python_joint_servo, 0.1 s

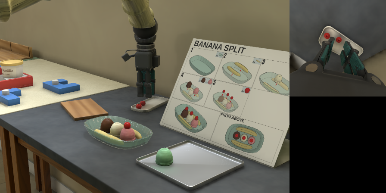R joints 114 -10 36 64 -35 -58 95, 864 171 62, 0 0 -100, 77 64 0, 30. Torso joints 658. Base. Camera 60 -1048 467, 53 80 -28, 84 -55 -1
arm.servo_j([1.982, -0.173, 0.630, 1.117, -0.613, -1.013, 1.665])
arm.gripper.move(0.030)
torso.move(0.658)
base.move(0.000, 0.000, 0.000)

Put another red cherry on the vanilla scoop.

arm.servo_j([1.961, -0.180, 0.615, 1.113, -0.614, -0.991, 1.664])
